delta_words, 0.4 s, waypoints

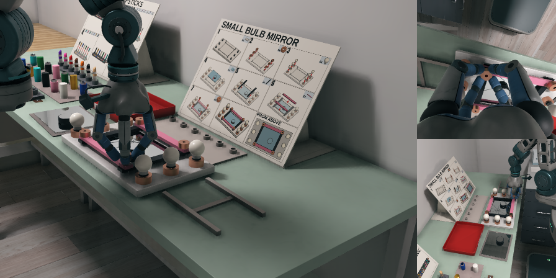R -155 436 964, 0 100 0, -15 0 99, 20, tips 0 -19 157, 19 0 157, 0 20 157, -20 0 157. Camera 501, 1 38 92, 100 -4 0

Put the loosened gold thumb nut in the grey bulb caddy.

R right 12 up 37 away 16 cw 9 close 15t500506498i488500494m500488495r512500494
